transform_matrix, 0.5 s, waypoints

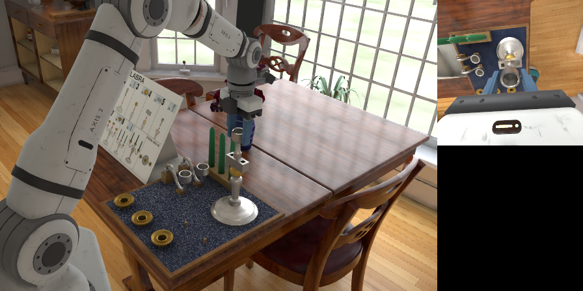R 568 293 261, 0 0 -100, 26 -97 0, 47. Base. Camera 109 -573 787, 37 79 -49, 91 -41 3
matrix: 0.967 0.255 -0.001 0.568 0.255 -0.967 -0.002 0.293 -0.002 0.002 -1.000 0.261; gripper: 0.047
base: 0.000 0.000 0.000

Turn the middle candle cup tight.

matrix: 0.967 0.255 -0.001 0.568 0.255 -0.967 -0.002 0.293 -0.002 0.002 -1.000 0.262; gripper: 0.000
